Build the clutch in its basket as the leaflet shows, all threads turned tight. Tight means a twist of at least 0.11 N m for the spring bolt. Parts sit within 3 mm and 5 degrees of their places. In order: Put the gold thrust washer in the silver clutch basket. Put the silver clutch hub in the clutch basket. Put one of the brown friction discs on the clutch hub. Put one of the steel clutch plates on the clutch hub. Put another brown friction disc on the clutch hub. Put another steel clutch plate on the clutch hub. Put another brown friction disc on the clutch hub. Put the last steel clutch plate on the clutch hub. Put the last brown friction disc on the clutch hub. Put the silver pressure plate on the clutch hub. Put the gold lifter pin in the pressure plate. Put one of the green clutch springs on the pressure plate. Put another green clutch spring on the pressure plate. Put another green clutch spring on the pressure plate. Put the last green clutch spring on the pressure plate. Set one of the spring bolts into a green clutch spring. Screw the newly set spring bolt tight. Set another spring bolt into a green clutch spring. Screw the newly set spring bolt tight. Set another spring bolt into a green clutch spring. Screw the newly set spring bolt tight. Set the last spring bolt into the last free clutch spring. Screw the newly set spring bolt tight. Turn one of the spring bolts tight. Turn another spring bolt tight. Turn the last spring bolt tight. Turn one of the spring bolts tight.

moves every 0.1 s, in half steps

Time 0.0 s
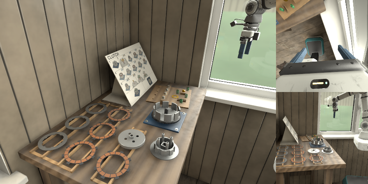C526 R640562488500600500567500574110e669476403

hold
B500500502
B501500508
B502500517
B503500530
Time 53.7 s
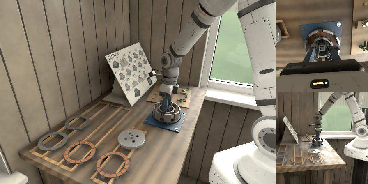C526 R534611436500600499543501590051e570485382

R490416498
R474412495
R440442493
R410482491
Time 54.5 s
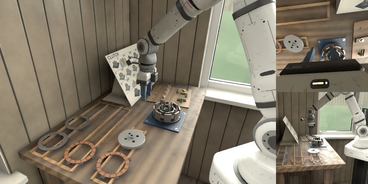C526 R507598432500600500543500590051e561486378

R388518487
R388518487500500500497
R390516487
R390516489
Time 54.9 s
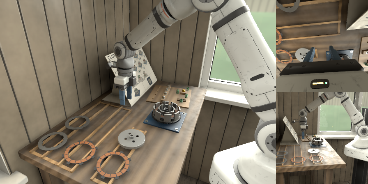C526 R487601430501600500543500590051e547494381

R390516489
R390518487
R390518487
R388516487502498502500
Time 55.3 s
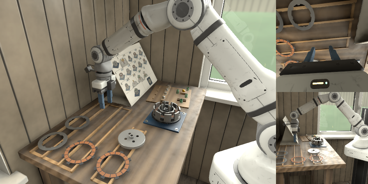C526 R464605427501600500543500590048e533505382

R388516487
R390518487500500502497
R394526488500500502497
R404538490
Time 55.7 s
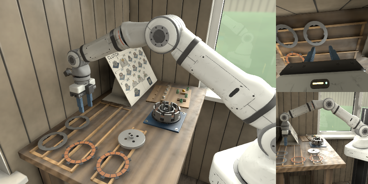C526 R439609424500600500543500590045e519522383

R434552494
R466560498
R490544500
R498520500
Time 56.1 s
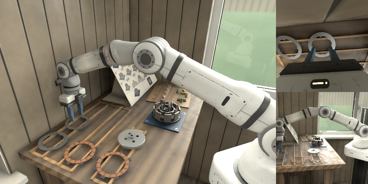C526 R430620422500600500543500590045e511535384

hold
hold
hold
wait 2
R502512500
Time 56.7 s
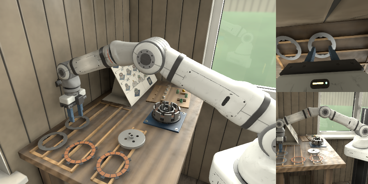C526 R430620422500600500543500590045e512535384

R502524500
R502528500
R500522500500500500514
R500512498
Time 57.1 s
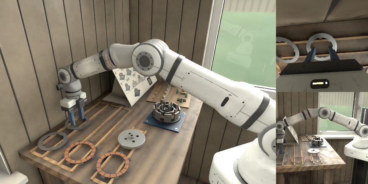C526 R430625422500600500543500590047e511537384

hold
R500500500
hold
hold
R506474501
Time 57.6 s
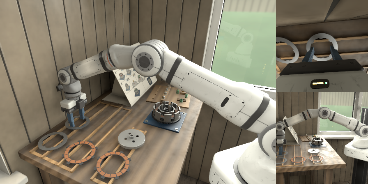C526 R430626422500600500543500590056e511537384

R516448501
R548434505
R582444509
R603454513
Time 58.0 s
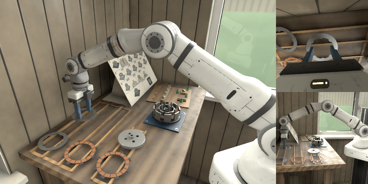C526 R442614424499600500543500590056e518524384

R612462513
R612468511
R612470513
R612468513
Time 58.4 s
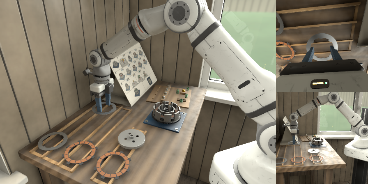C526 R464608427499600500543500590056e533506383

R612468513
R612468513
R612470513
R612470513
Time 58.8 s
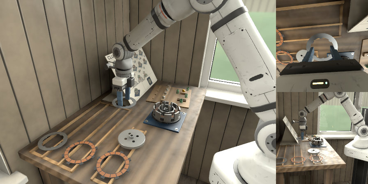C526 R487601430499600500543500590056e548493380

R612468513
R612468513500500498500
R612470513
R610470513
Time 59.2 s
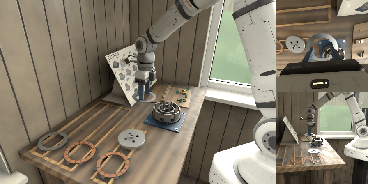C526 R510595433499600500543500590056e562485377

R610470513
R612476513
R605492514
R573536510
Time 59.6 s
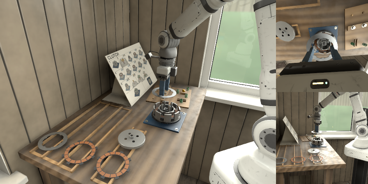C526 R530591435499600500543500590056e575480372

R536580505
R510596502
R502582502
R502548500
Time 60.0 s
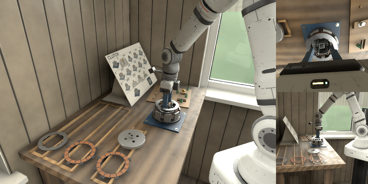C526 R535609436500600500543500590056e571484380

R500522500
hold
hold
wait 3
R500506500
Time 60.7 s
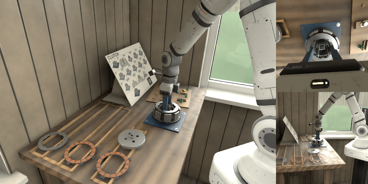C526 R534611436500600500543500590056e570484381

R498512500
hold
hold
hold
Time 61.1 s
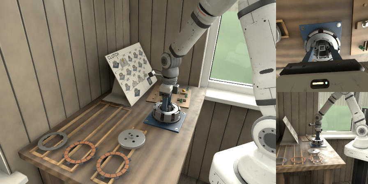C526 R534612436500600500543500590056e569485382

R500500500500500500490
R500500500
hold
hold
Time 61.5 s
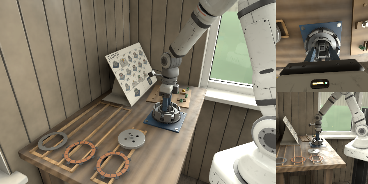C526 R534612436500600500543500590046e569485382

hold
hold
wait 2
R500474500
R500446498
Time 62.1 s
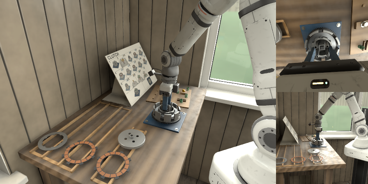C526 R534609436500600500543500590046e570485381

R496418491
R486414479500500500503
R464444454
R444482428
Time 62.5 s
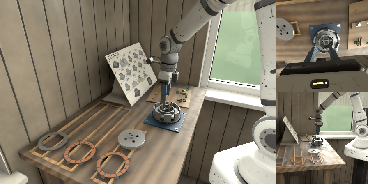C526 R530596429500600500543500590049e575480371

R434510416
R433516414
R435520412
R433520412
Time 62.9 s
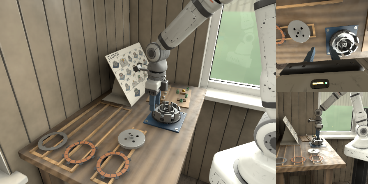C526 R518598414500600501543499590049e571479365

R433520414
R433520414
R433518414
R433518412
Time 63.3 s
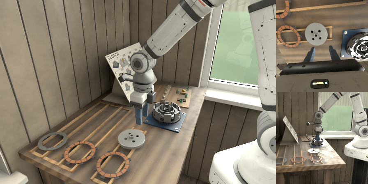C526 R503603394500600501543499590049e564480361

R433518414
R433520414
R433520414
R433520414498498502503
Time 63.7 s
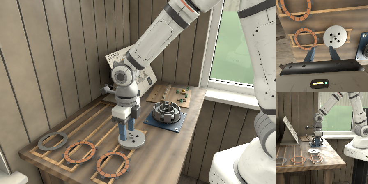C526 R491606378501600501543499590049e555483356

R436528417
R441538426
R461554450
R480560476
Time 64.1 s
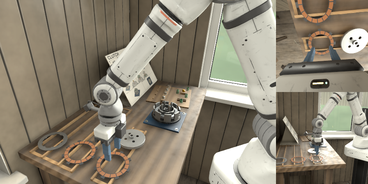C526 R480616362500600500542500591049e544488352

R495544493
R500522500
hold
hold
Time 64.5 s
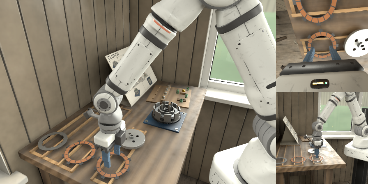C526 R479620362500600500542500591052e540490352

R500500500
hold
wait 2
R500512500500502500500
R500522498
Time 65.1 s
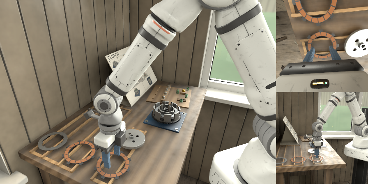C526 R479622362500600500543500590052e539491353

R500528498
R502522498500500500512
R502514500
hold
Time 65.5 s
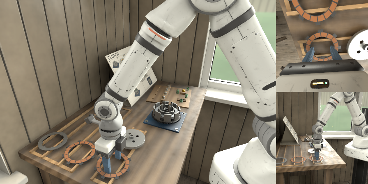C526 R480626362500600500543500590059e536493353

hold
hold
hold
R503474505
R510448512
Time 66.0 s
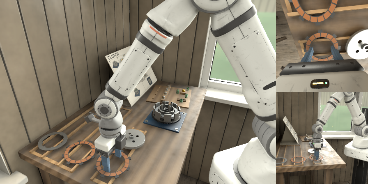C526 R480623362500600500543500590061e537492353

R528436536
R548444560
R560456579
R568464584
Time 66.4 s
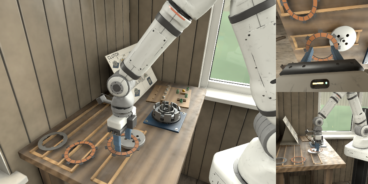C526 R489612375500600499543501590061e549485356

R567468586
R565468586
R567468586
R567468588
